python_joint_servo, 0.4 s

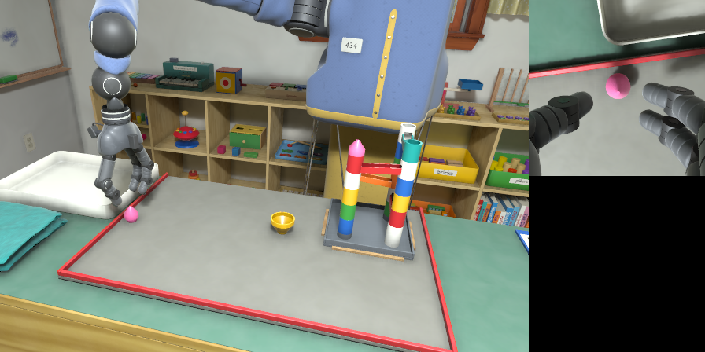R joints 114 50 -129 101 -67 11 -42, 763 -414 95, 0 -1 -100, -100 -1 0, 48, tips 0 -36 177, 15 35 178, -15 34 178. Torso joints 632. Base. Camera 1354 229 548, -81 -38 -44, -44 90 3
arm.servo_j([1.987, 0.864, -2.255, 1.762, -1.173, 0.183, -0.734])
arm.gripper.move(0.048)
arm.move_thumb(0.000, -0.036, 0.177)
arm.move_index(0.015, 0.035, 0.178)
arm.move_middle(-0.015, 0.034, 0.178)
torso.move(0.632)
base.move(0.000, 0.000, 0.000)

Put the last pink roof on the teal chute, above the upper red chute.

arm.servo_j([1.908, 0.878, -2.198, 1.748, -1.180, 0.136, -0.747])
arm.gripper.move(0.038)
arm.move_thumb(0.000, -0.031, 0.177)
arm.move_index(0.015, 0.031, 0.178)
arm.move_middle(-0.015, 0.029, 0.178)
